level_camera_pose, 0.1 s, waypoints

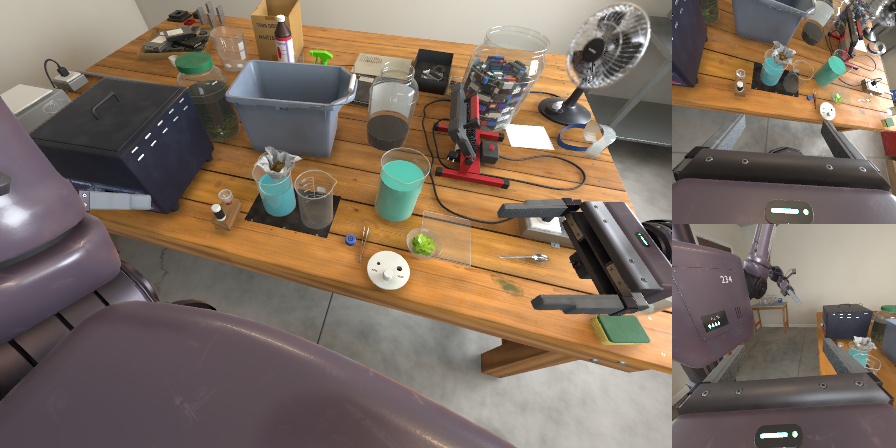R 224 283 158, -100 7 3, 3 0 100, 110. L -324 310 258, 40 73 55, 92 -29 -28, 110. Base. Camera 728, 0 82 57, 100 0 0
R556571290400507503503500600110 L419577315540573555592471472110 B500500500

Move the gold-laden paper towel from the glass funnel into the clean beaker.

hold
